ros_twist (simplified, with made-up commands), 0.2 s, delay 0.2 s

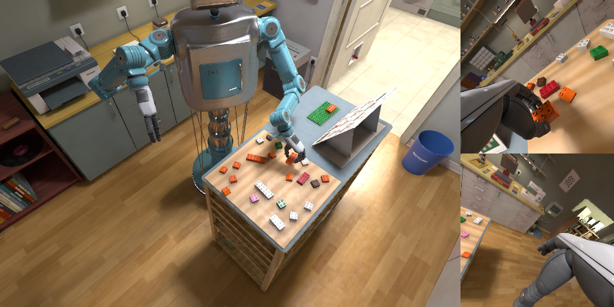R 476 -318 442, 0 0 -100, 100 0 0, 96, tips 15 -12 123, 21 106 124, 4 106 125. L 491 244 71, 1 0 -100, -76 -65 -1, 28, tips 15 -24 125, 24 -66 125, 7 -67 125. Base. Camera 1140 -232 1099, -59 15 -80, 26 96 -1

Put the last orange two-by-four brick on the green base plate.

right_twist: {linear: {x: 0.000, y: 0.000, z: 0.000}, angular: {x: 0.00, y: 0.00, z: 0.00}}
right_gripper: {position: 0.096}
right_thumb: {thumb_x: 0.000, thumb_y: 0.000, thumb_z: 0.000}
right_index: {index_x: 0.000, index_y: 0.000, index_z: 0.000}
right_middle: {middle_x: 0.000, middle_y: 0.000, middle_z: 0.000}
left_twist: {linear: {x: -0.191, y: 0.138, z: -0.003}, angular: {x: -0.01, y: -0.01, z: -0.13}}
left_gripper: {position: 0.013}
left_thumb: {thumb_x: 0.000, thumb_y: 0.000, thumb_z: 0.000}
left_index: {index_x: 0.000, index_y: 0.000, index_z: 0.000}
left_middle: {middle_x: 0.000, middle_y: 0.000, middle_z: 0.000}
cmd_vel: {linear: {x: 0.000, y: 0.000}, angular: {z: 0.00}}
